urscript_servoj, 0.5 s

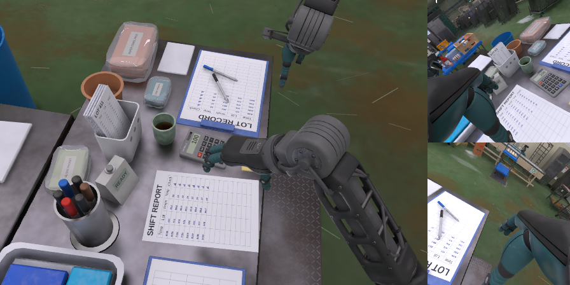R joints 118 27 -129 108 102 -96 173, 455 -201 247, 3 2 -100, -23 -97 -2, 96, tips 15 -12 123, 23 106 124, 6 106 125, -10 40 66. L joints 38 27 -27 108 39 -88 13, 577 143 267, 2 -4 -100, -91 42 -3, 96, tips 15 12 123, 21 -106 124, 4 -106 125, -13 -107 122. Torso joints 376. Base. Camera 644 502 846, -1 -59 -81, -100 -6 6
servoj([2.0632, 0.4743, -2.2446, 1.8880, 1.7833, -1.6676, 3.0108]) # right
rq_move(0) # right
set_thumb([0.015, -0.012, 0.123]) # right
set_index([0.023, 0.106, 0.124]) # right
set_middle([0.006, 0.106, 0.125]) # right
set_ring([-0.010, 0.040, 0.066]) # right
servoj([0.6685, 0.4672, -0.4680, 1.8772, 0.6865, -1.5328, 0.2267]) # left
rq_move(0) # left
set_thumb([0.015, 0.012, 0.123]) # left
set_index([0.021, -0.106, 0.124]) # left
set_middle([0.004, -0.106, 0.125]) # left
set_ring([-0.013, -0.107, 0.122]) # left
set_torso([0.376])
set_base([0.000, 0.000, 0.0000])

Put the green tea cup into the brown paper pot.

servoj([2.0635, 0.4767, -2.2456, 1.8930, 1.7841, -1.6676, 3.0127]) # right
set_middle([0.005, 0.106, 0.125]) # right
servoj([0.6655, 0.4673, -0.4686, 1.8807, 0.6872, -1.5352, 0.2291]) # left
set_base([0.122, -0.012, 0.2127])
